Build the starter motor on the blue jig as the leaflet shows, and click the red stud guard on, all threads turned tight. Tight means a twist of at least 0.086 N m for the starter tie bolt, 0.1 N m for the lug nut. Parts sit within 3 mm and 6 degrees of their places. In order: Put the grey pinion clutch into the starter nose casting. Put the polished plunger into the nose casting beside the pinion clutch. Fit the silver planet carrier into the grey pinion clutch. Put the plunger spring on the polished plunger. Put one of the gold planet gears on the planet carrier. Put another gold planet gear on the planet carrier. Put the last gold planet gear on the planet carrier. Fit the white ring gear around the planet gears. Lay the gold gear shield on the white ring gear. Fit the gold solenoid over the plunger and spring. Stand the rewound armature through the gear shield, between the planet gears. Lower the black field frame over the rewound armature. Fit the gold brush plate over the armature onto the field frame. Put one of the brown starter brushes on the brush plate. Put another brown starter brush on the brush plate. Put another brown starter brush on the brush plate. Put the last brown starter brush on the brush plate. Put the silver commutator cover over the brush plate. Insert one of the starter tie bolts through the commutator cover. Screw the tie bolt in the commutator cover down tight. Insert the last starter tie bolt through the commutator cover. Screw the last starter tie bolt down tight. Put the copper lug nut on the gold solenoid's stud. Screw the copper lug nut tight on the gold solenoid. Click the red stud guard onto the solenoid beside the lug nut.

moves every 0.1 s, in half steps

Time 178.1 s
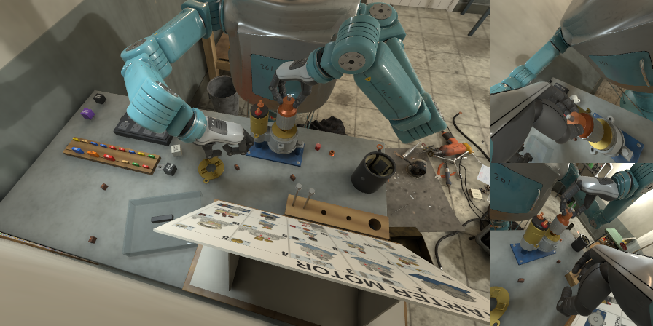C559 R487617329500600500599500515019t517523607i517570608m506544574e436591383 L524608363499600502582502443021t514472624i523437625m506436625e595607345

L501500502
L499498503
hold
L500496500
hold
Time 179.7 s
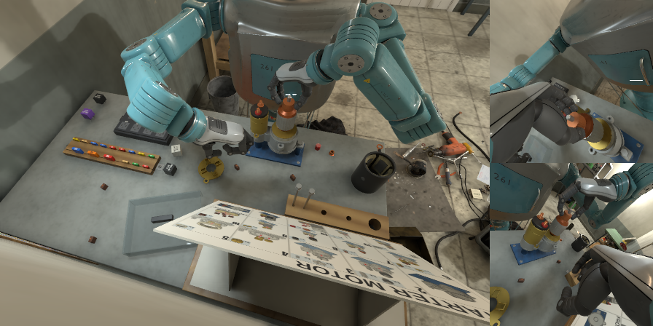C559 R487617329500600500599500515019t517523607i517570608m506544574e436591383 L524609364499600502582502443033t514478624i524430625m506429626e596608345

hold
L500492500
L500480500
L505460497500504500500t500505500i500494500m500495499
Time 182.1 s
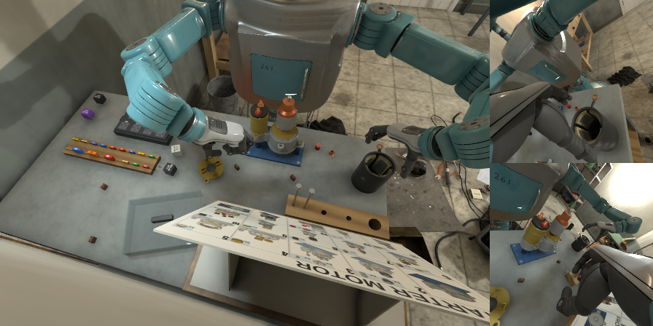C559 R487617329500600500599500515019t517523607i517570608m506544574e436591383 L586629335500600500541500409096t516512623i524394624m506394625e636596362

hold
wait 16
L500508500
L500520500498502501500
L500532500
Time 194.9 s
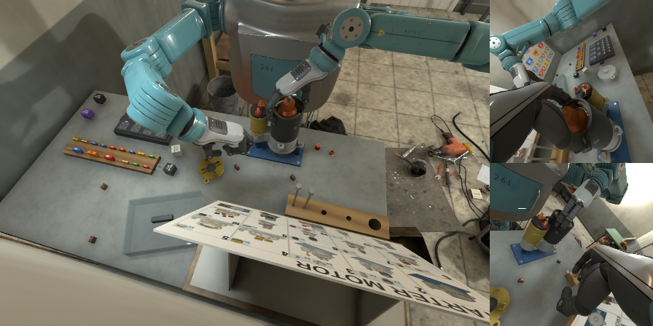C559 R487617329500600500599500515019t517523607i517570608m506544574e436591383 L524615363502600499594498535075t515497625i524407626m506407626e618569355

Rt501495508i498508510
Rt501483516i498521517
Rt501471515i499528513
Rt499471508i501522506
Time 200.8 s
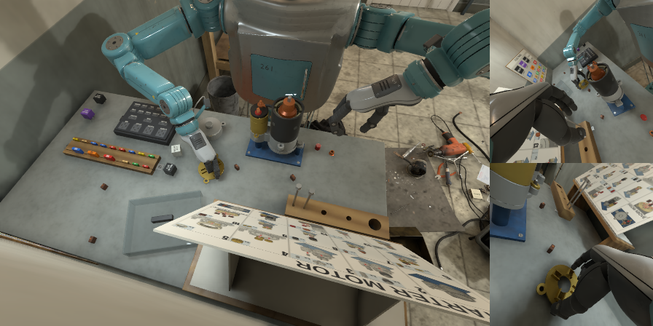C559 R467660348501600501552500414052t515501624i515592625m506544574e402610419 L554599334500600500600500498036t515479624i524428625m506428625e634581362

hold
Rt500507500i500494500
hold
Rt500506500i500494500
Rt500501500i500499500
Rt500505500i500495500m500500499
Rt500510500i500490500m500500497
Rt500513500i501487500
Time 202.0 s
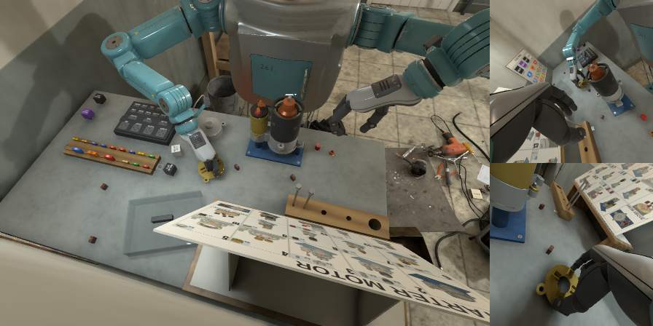C559 R467657348500600501551500414043t515507624i515586625m506544569e402609419 L554599333500600500600500498036t515479624i524428625m506428625e634581362

R515412503
R529390508m500500497
R546376510
R559374515m500500497e526440449
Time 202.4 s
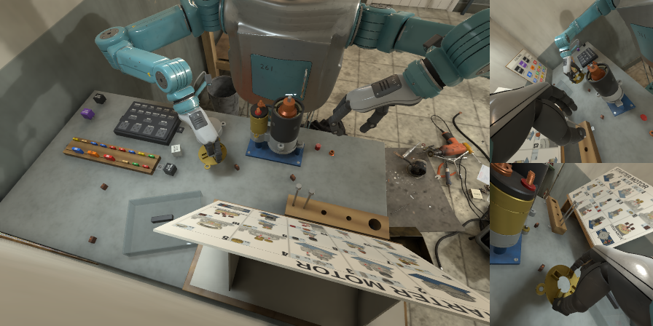C559 R473636349501600500551500414043t516507624i515586625m506544566e404601414 L554599334500600500600500498036t515479624i524428625m506428625e634581362

R573378519e535432442 Le502494504
R582386524500502500500e544430440
R589392525m500501498e556426438
R596398525e568422439
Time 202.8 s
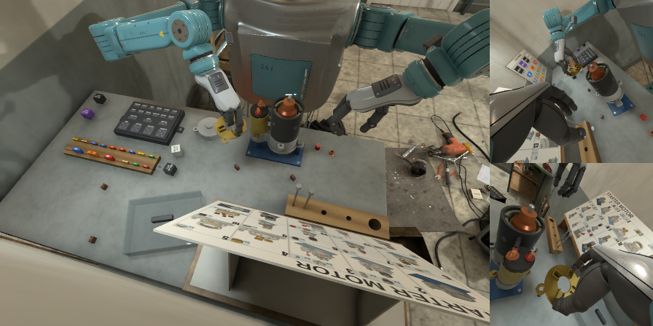C559 R489612354500600500551500414043t516507624i515586625m506544564e412586402 L554599334500600500600500498036t515479624i524428625m506428625e634580363

R604406528
R611418529
R619434532502502499500
R609468530
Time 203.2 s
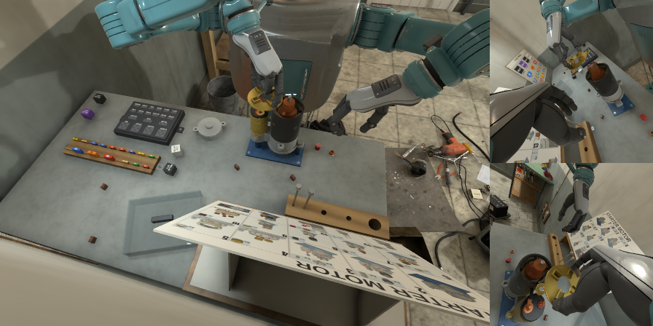C559 R508597359500600500551500414043t516507624i515586625m506545562e431571390 L554599334500600500600500498036t515479624i524428625m506428625e634580363

R584516525
R550544515
R521544505
R505528502
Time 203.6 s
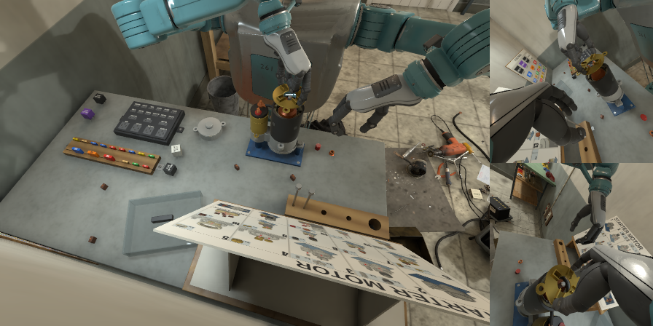C559 R524600363500600501550501413043t516507624i515586625m506545562e440570385 L554599333500600500600500498036t515479624i524428625m506428625e634580363

R500512500
hold
hold
hold
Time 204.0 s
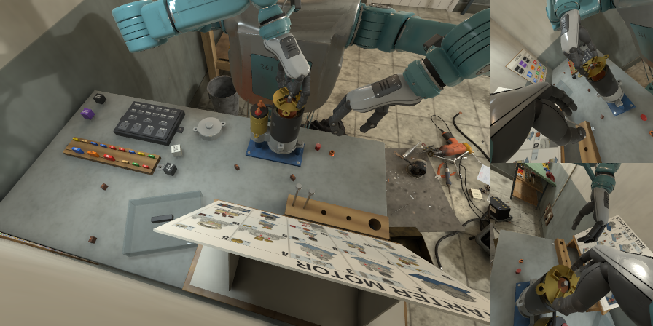C559 R524602363501600501550501413043t516507624i515586625m506545562e440571385 L554599334500600500600500498036t515479624i524428625m506428625e634580363

R497502499502498499500
R496504497
R498504496502500499500
R499506498
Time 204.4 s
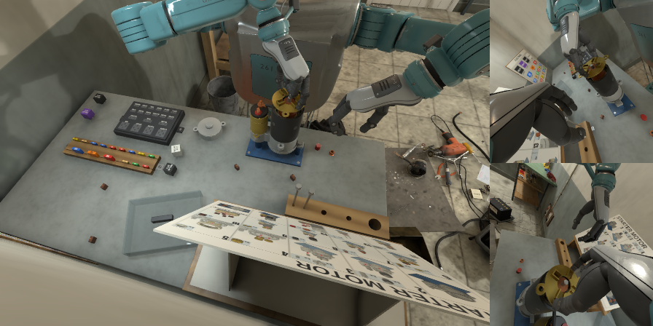C559 R524603363501600502550501414043t516507624i515586625m506545562e439572385 L554599333500600500600500498036t515479624i524428625m506428625e634580363

R500506500
R500506500
R500504500
R500504500
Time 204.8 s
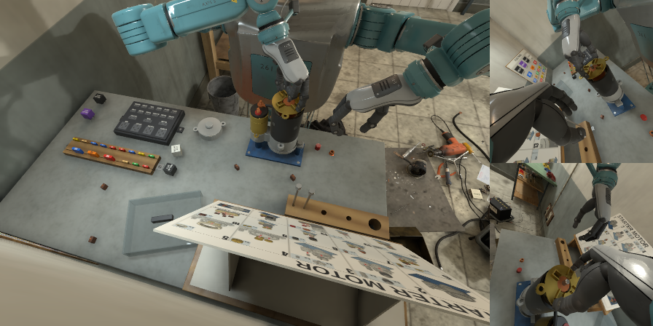C559 R524604363501600502550501414043t516507624i515586625m506545562e439573385 L554599334500600500600500498036t515479624i524428625m506428625e634580363

R500506500e496498502
R500510500e498500501
R500510500e498500501
R500512500
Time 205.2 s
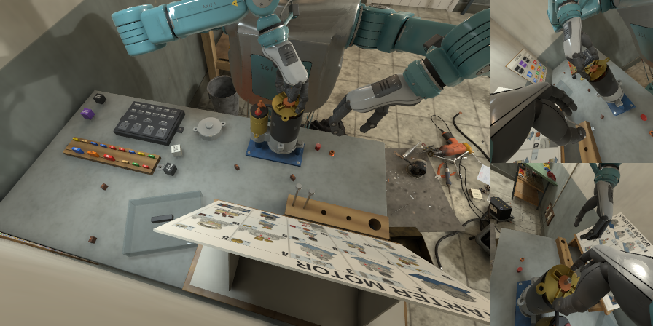C559 R524606363501600502550501414043t516507624i515586625m506545562e439573385 L554599333500600500600500498036t515479624i524428625m506428625e634580363

R500512500
R500510500
R500508500
R500506500
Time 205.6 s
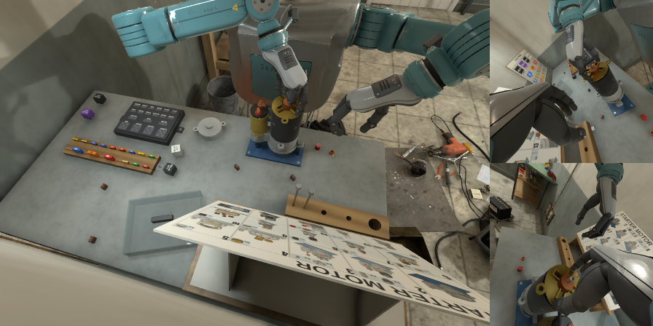C559 R524608363501600502550501414043t516507624i515586625m506545562e438574385 L554599333500600500600500498036t515479624i524428625m506428625e634580363

R500504500
R500502500
R500502500
hold
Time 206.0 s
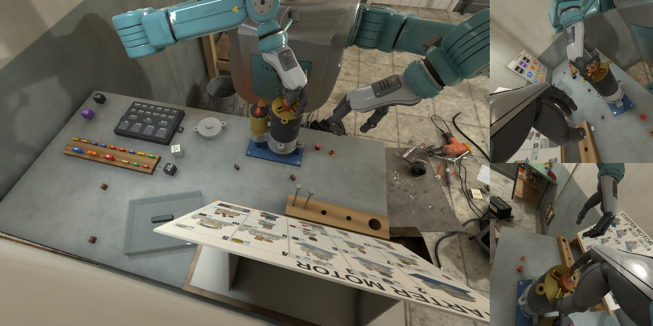C559 R524609363501600502550501414043t516507624i515586625m506545562e438574385 L554599334500600500600500498036t515479624i524428625m506428625e634580363

hold
Rt500510500i501490500
Rt500503500i500497500
Rt500499500i500501500
Rt500499500i500501500
Rt500498500i500502500
Rt500498500i500502500
Rt500495500i500505500m500500502
Rm500499506
Rm500498507
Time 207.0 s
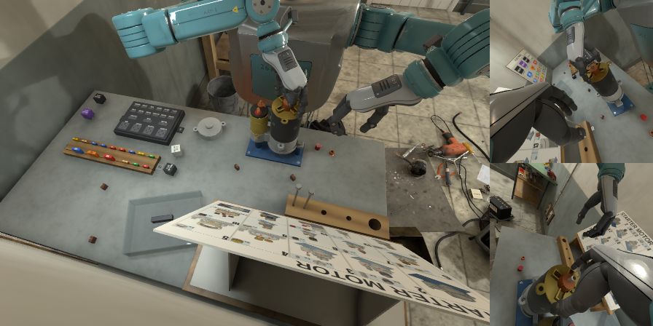C559 R524609363501600502550501414052t516501624i515593625m506544566e438574385 L554599334500600500600500498036t515479624i524428625m506428625e634580363

Rt499499500m500499507
R500498500500498500500t499503500i500497500m500500507
R498486501500496500500t500508500i500491500
R498468501500490500500t500511500i500488500
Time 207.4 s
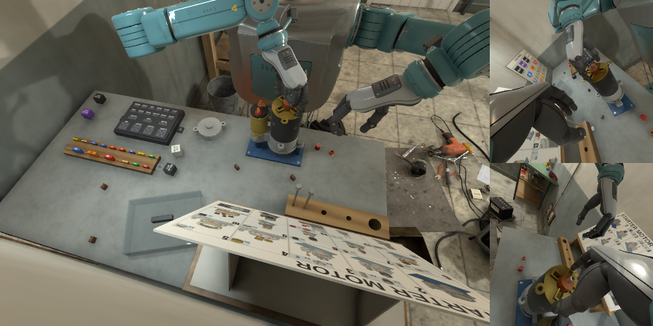C559 R524608363501600502552501414048t515504625i515590625m506543574e438574385 L554599334500600500600500498036t515479624i524428625m506428625e634580363

R492444497499474498500t500511500i500488500
R483434488499458498500t500510500i500488500
R461464468497448499500t500510500i500488500
R446508447497442499500t500509500i500489500
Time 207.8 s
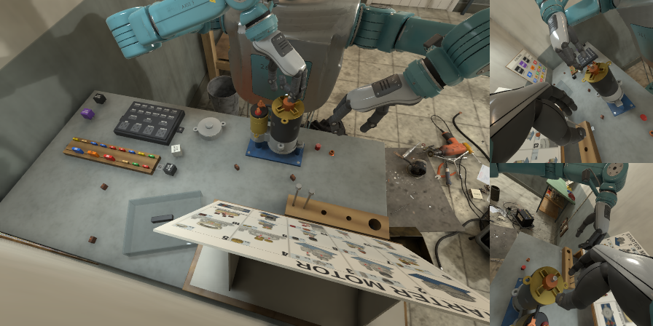C559 R518598359501600501575500434025t515518625i515572626m506543575e434575387 L554599334500600500600500498036t515479624i524428625m506428625e634580363

R444546434496438497500t500509500i500495500
R452564432496438497500t500500499i500498500
R462576434496438497500t501504499i501493499m500500498
R466580437497438499500t500503500i500498500m500500499
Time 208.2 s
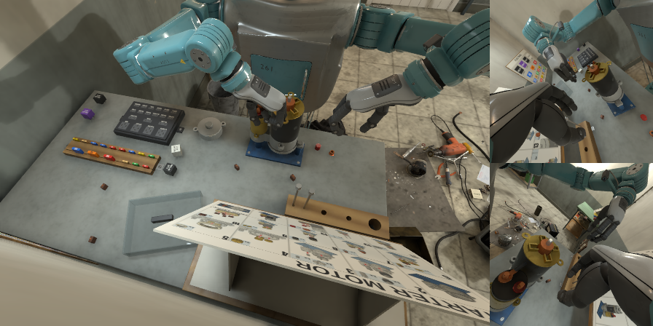C559 R509612345503600501596497473016t515523624i516566625m506543574e430592386 L554599334500600500600500498036t515479624i524428625m506428625e634580363

R467584440497436499500t500503500i500497499
R467586447498436496500t499500500i499502500m500500501
R462590461498438496500t500501500
R457590477496438497500
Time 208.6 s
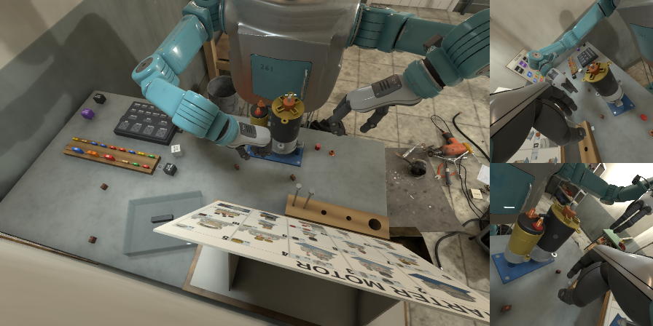C559 R501630335505600503598494517014t515525624i515567625m506543574e437603382 L554599333500600500600500498036t515479624i524428625m506428625e634580363

R451586505497438499500e519528497
R447578529499438498500e500526504
R450560548499444498500e486526512
R459546552499452498500
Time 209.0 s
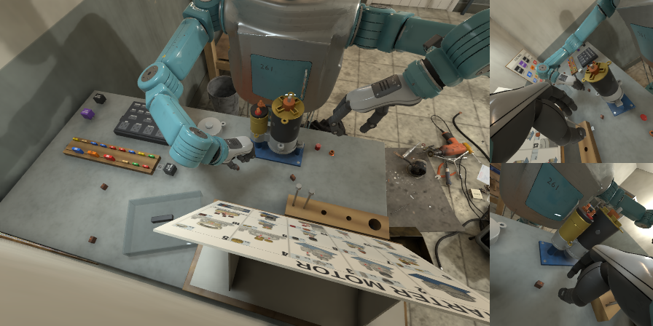C559 R491645342506600504583493556014t515526624i515567625m506543574e438610383 L554599333500600500600500498036t515479624i524428625m506428625e634580363

R471528544500464500500
R483520533502476499500
R493510517502488499500
R496504506
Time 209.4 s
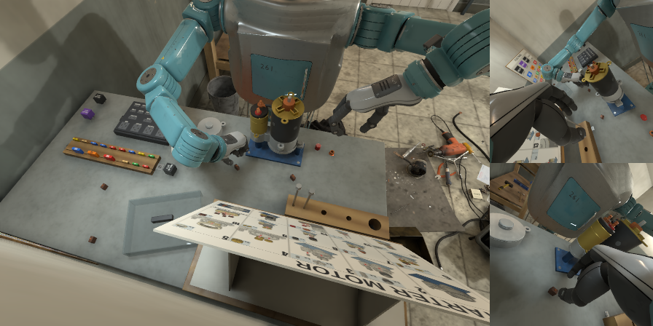C559 R488648348506600505573492567014t515526624i515567625m506543574e436613385 L554599333500600500600500498036t515479624i524428625m506428625e634580363

hold
hold
hold
R502506499500496500500
R502516499498492501500
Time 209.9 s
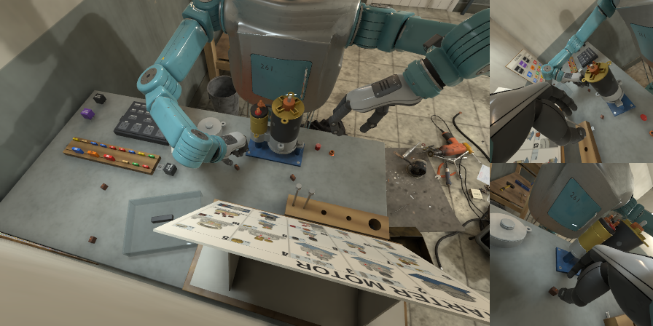C559 R488649348506600506572492569014t515526624i515567625m506543574e436613385 L554599334500600500600500498036t515479624i524428625m506428625e634580363

R501528497498490501500
R501534497500490500500t500502500i500498500
R502536499500492500500
R502534499t500506499i501494499m500500498
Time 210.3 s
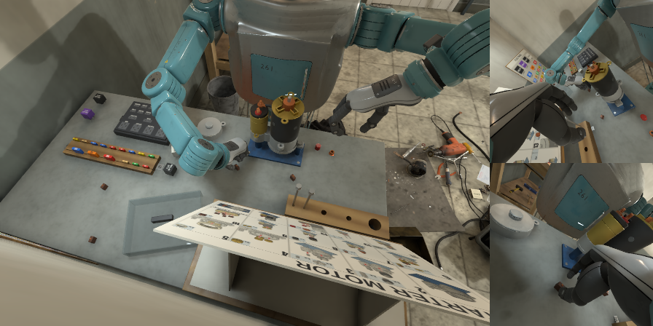C559 R488656347505600506568492573011t515528624i515565625m506543574e438615385 L554599333500600500600500498036t515479624i524428625m506428625e634580363

R500528500t500499500i499500500m499500500
R500520500t500503499i500496499m500500499
R500510500t500499501i500501501m500500501
Rt500502500i500498500
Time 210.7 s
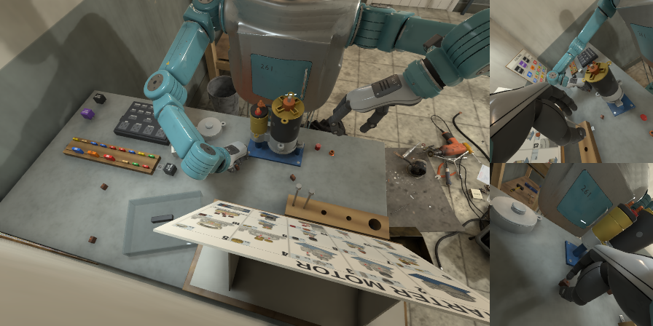C559 R488659347505600505568493573008t515530624i516563625m506543573e439617385 L554599334500600500600500498036t515479624i524428625m506428625e634580363

Rt500506499i501494499m500500498
Rt500499500i500501500m500500501
Rt500498501
Rt500502501i500498501
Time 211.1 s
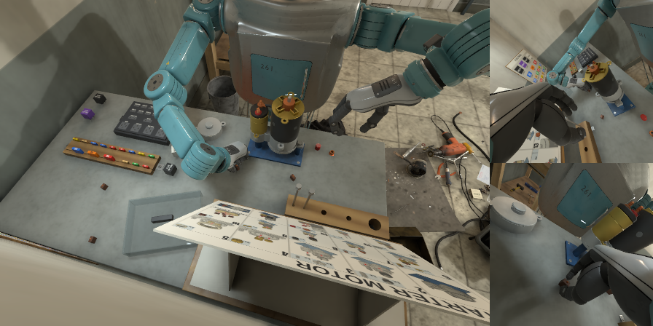C559 R488659347505600505568493573007t515531624i516562625m506543574e439617385 L554599334500600500600500498036t515479624i524428625m506428625e634580363

Ri500497500
Rt500505500i500495500
Rt499505500i500495500
Rt499505500
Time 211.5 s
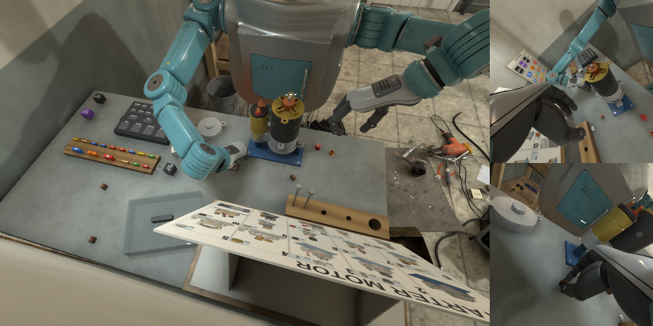C559 R488659347505600505568493573001t515535625i516558626m506543574e439617385 L554599334500600500600500498036t515479624i524428625m506428625e634580363

Rt500505500i501495500
Rt501507497i501492497m500500499
Rt502515494i503484493m500500497
Rt503522490i504478489
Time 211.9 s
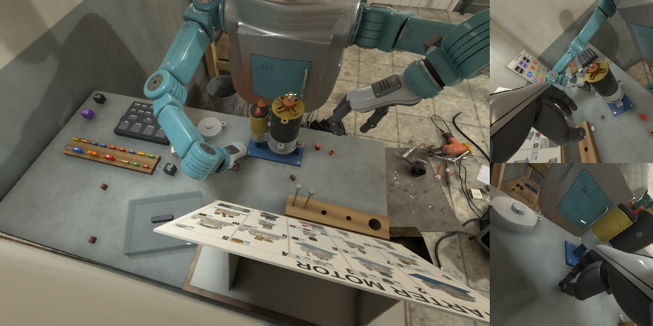C559 R488659347505600505568493573000t515537624i516555625m506543573e439617385 L554599334500600500600500498036t515479624i524428625m506428625e634580363

Ri504480491m500500497
R500492500m500500497
R500476500i503480491m500500497
R501448502500504500500m500500497
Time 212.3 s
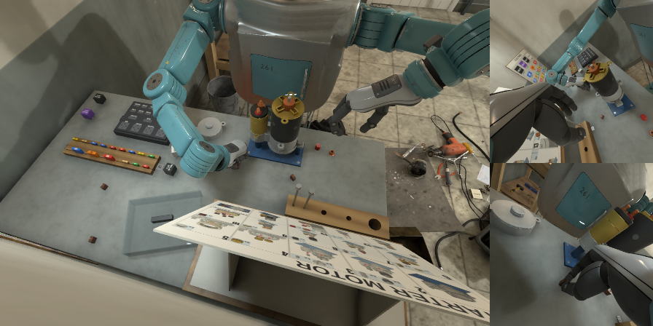C559 R488656347505600505568493573000t515538624i517555625m506543569e439617385 L554599333500600500600500498036t515479624i524428625m506428625e634580363

R504418503500508500500e484458495
R507394505500512500500m500500497e478434493
R514380511500514500500e483428493
R524376517500514500500t506520492i501479490m500500497e491438496
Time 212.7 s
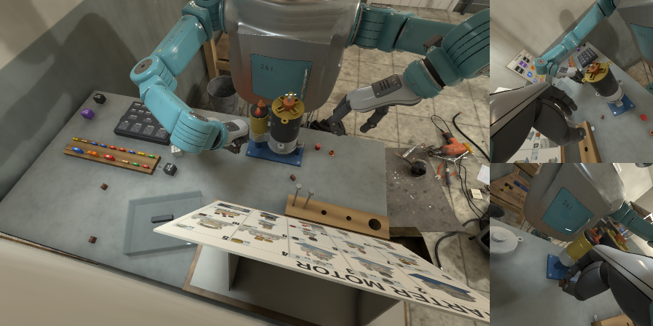C559 R490634349505600504574493567000t513539623i519555625m506543566e435605384 L554599334500600500600500498036t515479624i524428625m506428625e634580363

R533376521500514500500e501442493
R544382529502512499500e509440491
R555388537502512499500i504480491m500501498
R568400546500514500500
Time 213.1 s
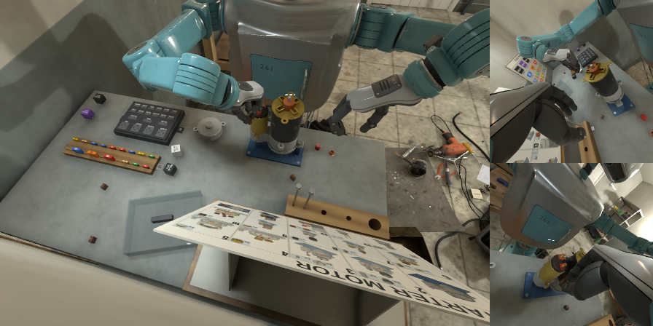C559 R500609355506600504580493559000t515538624i516555625m506544564e436593382 L554599334500600500600500498036t515479624i524428625m506428625e634580363

R581416553500514500500
R587442557502514499500
R583474557502512499500
R563502544502510499500e513494495
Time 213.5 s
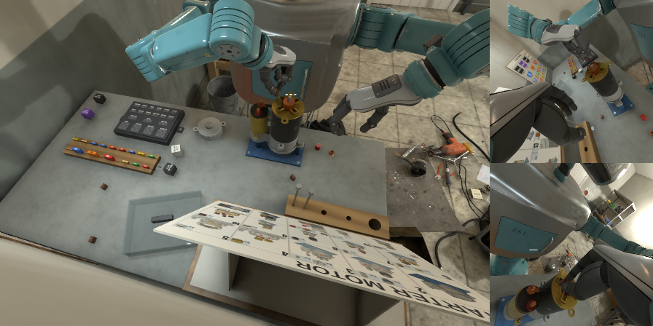C559 R517600367505600504585494552000t515538624i516555625m506545563e442586381 L554599334500600500600500498036t515479624i524428625m506428625e634580363

R537522524
R515526508499504498500
hold
R500504500
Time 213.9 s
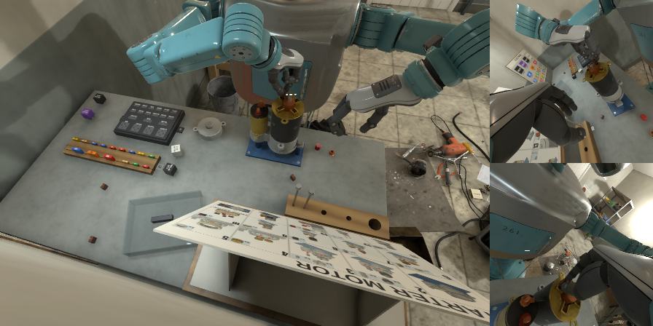C559 R521603369506600503587493550000t515538624i516555625m506545563e442588380 L554599333500600500600500498036t515479624i524428625m506428625e634580363

hold
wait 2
R501502497502502499500
R503506492501506497500
R503508492
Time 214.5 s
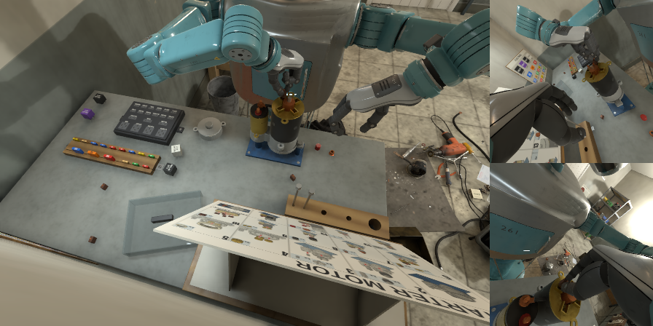C559 R521604368507600504587492548000t515538624i516555625m506545563e442588380 L554599334500600500600500498036t515479624i524428625m506428625e634580363

R502506495500504500500
R502506499
R502506499
R500506500
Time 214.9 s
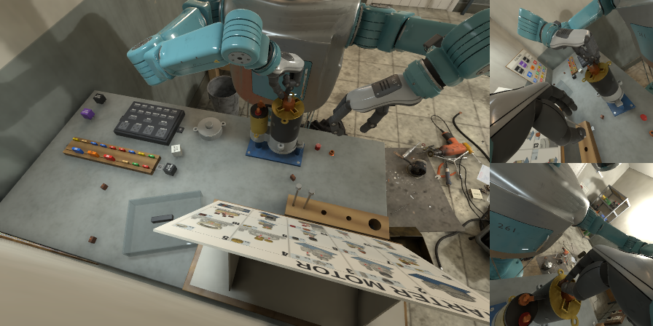C559 R521605368507600504588492547000t515538624i516555625m506545563e441589380 L554599334500600500600500498036t515479624i524428625m506428625e634580363

R500506500
R500506500
R500508500
R500508500
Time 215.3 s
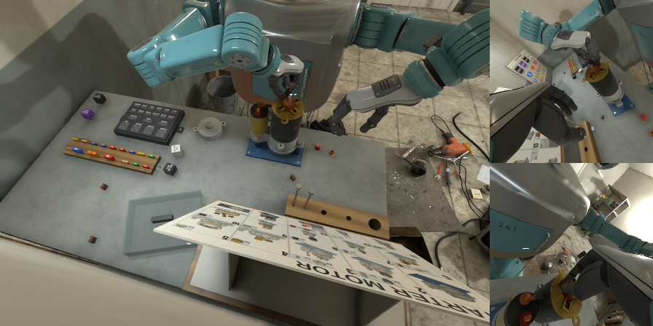C559 R521606367507600504588492547000t515538624i516555625m506545563e441590380 L554599334500600500600500498036t515479624i524428625m506428625e634580363

R500508500
R500506500
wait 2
Rt503514495i502487495
Rt501503499i501497499
Rt500499500i500501500
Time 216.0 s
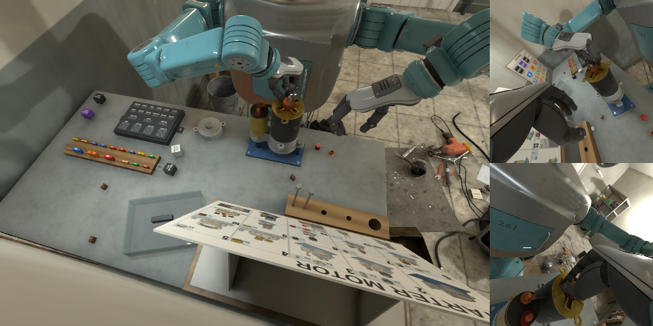C559 R521607367507600504588492547000t515537624i516556625m506545563e441590381 L554599334500600500600500498036t515479624i524428625m506428625e634580363

Rt500499500i500501500
Rt500498500i499502500
Rt500498500
Rt500495500i499505500m500500502
Rt500494500m500497504
Rm500499507
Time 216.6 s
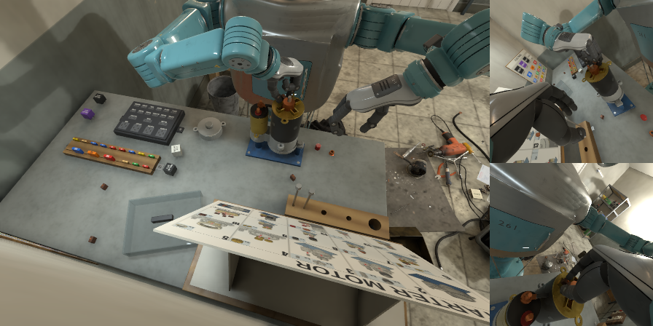C559 R521608367507600504588492547006t515532624i515561625m506544565e441591381 L554599334500600500600500498036t515479624i524428625m506428625e634580363

Rt501498500i500502500m500500504
R500494500t500497500i500504500m500500503
R500482500500502500500i500504500m500500502
R495464498500508500500m500500502
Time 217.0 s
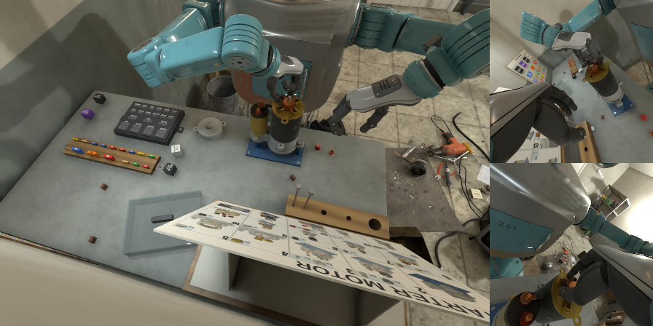C559 R521606367507600504588492546011t515528624i515565625m507543570e441590380 L554599334500600500600500498036t515479624i524428625m506428625e634580363

R478444488503526501500m500500502
R456438475505542502500m500500502e457454526
R428452460507554501500m500500502e439468535
R408474450507558501500m500500502e428486543
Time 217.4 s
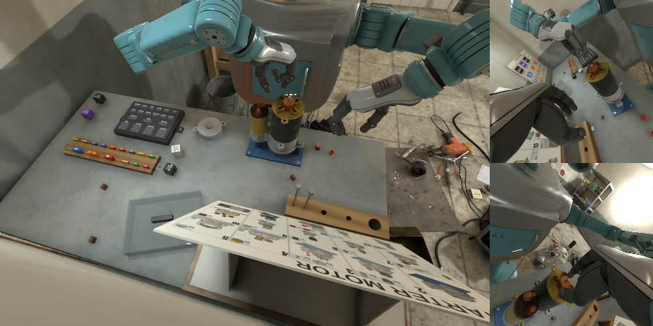C559 R513595363507600505597492521013t515527624i515567626m507543572e434583385 L554599334500600500600500498036t515479624i524428625m506428625e634580363

R398494444507560501500m500501502e426500549
R395508443507560501500e431504550
R396518445509560500500e435510553
R398524444508560498500
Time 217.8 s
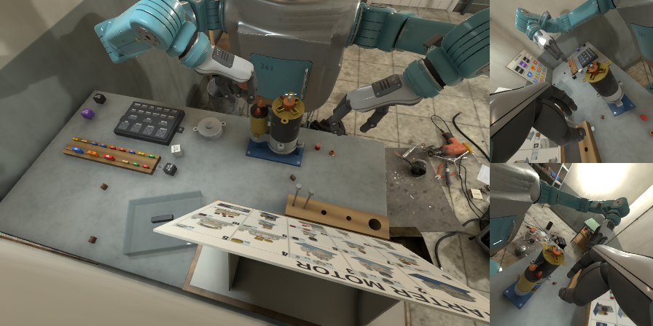C559 R492596352510599507597492478013t515527624i515567626m507544574e419583395 L554599334500600500600500498036t515479624i524428625m506428625e634580363

R398528444506558499500
R399530446505558497500
R400534445505560497500
R401538447505560497500
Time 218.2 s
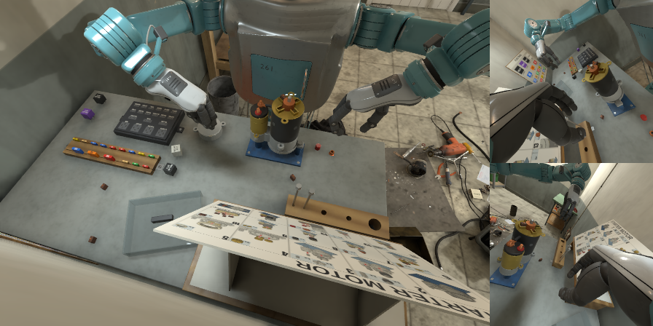C559 R471602340515599507579492439013t515527624i515567626m507544574e410587405 L554599334500600500600500498036t515479624i524428625m506428625e634580363

R401540447504560496500
R400540450504560496500e475510535
R402542449504560494500e480508531
R402542449504560494500e485510523
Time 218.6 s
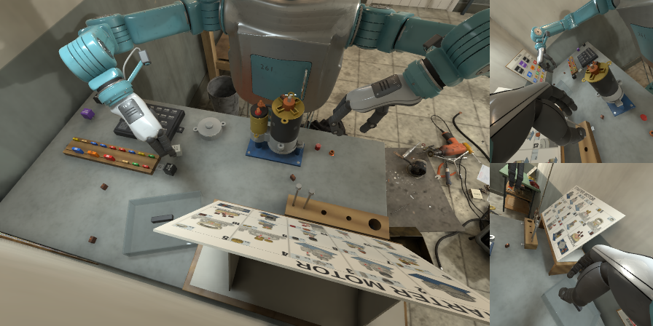C559 R453609331520598504551493414013t515527624i515567626m507544574e405590412 L554599334500600500600500498036t515479624i524428625m506428625e634580363

R403546450502560495500e489512519
R405546450501560493500
R406548451499560494500
R406552451499560494500
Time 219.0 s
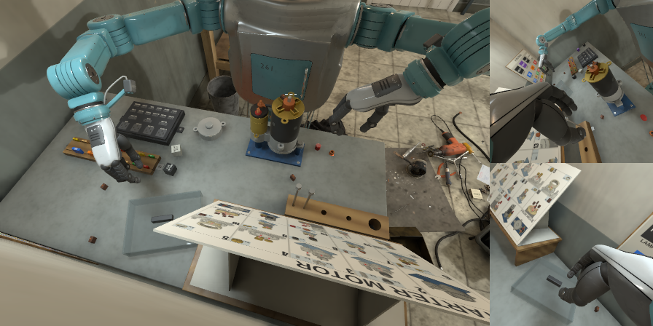C559 R430620319526596494504493400013t515527624i515567626m507544574e403593414 L554599334500600500600500498036t515479624i524428625m506428625e634580363

R408552450499560494500
R408550450499560494500
R410554451497560495500
R410556451495560494500
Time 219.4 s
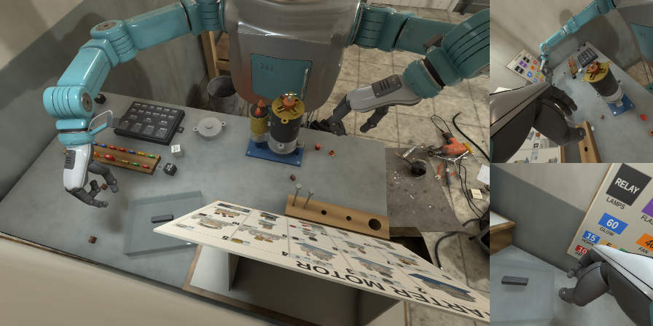C559 R411631308526595482462493408013t515527624i515567626m507544574e405596412 L554599334500600500600500498036t515479624i524428625m506428625e634580363

R413558452495560494500e524514463
R418560454496558496500e532514457
R430556459495552498500
R445552467495544498500
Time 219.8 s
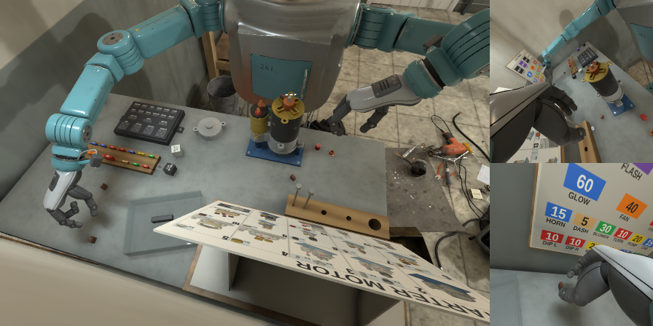C559 R393643299520593470428493431013t515527624i515567626m507544574e411600403 L554599333500600500600500498036t515479624i524428625m506428625e634580363

R461542477496534497500
R479532486497522499500
R494518492498512501500
hold
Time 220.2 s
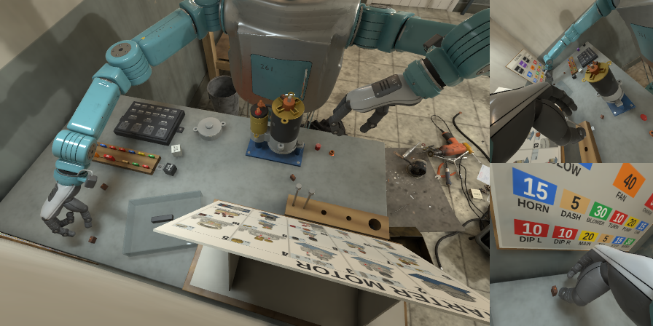C559 R387649295515592465417492445013t515527624i515567626m507544574e416603398 L554599333500600500600500498036t515479624i524428625m506428625e634580363

R502500499
hold
hold
R501496506503506501500
